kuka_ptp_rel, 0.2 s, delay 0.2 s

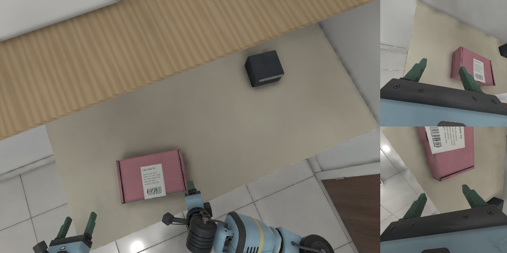R joints 83 32 -67 112 44 -95 -22, 525 -124 152, 44 1 -90, 90 0 44, 88. L joints 117 60 -118 128 18 -53 107, 526 235 167, 77 -17 -62, 0 -96 26, 80. Torso joints 438. Base. Camera 538 -111 1069, 24 -5 -97, -19 -98 1

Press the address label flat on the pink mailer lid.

R: PTP_REL {A1 -0.16, A2 2.29, A3 1.03, A4 1.04, A5 1.18, A6 0.34, A7 -1.08}
L: PTP_REL {A1 0.07, A2 0.41, A3 -0.03, A4 0.07, A5 0.09, A6 0.28, A7 -0.25}
L: GRIP(87.7)
